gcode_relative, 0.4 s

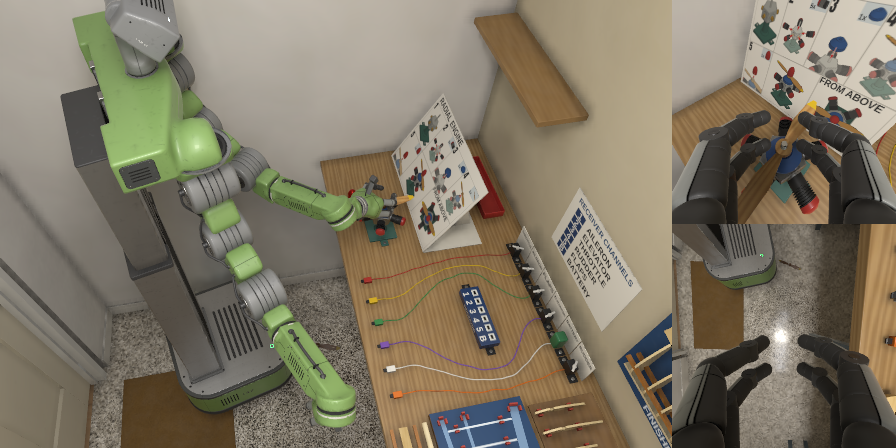R 191 -618 879, 5 26 -97, 98 -17 0, 30, tips 18 -23 146, 18 23 147, -18 23 147, -18 -23 147. L 579 -143 978, 75 37 -54, 45 -89 1, 30, tips 18 23 147, 18 -23 147, -18 -23 147, -18 23 146. Base. Camera 51 -987 2195, 24 54 -81, 91 -41 -1

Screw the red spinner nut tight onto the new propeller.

T1 G91 G1 X0.0 Y0.0 Z0.0 A0.0 B0.0 C0.0 S30.7
T2 G91 G1 X-3.3 Y16.3 Z21.3 A-8.6 B1.9 C7.7 S29.5
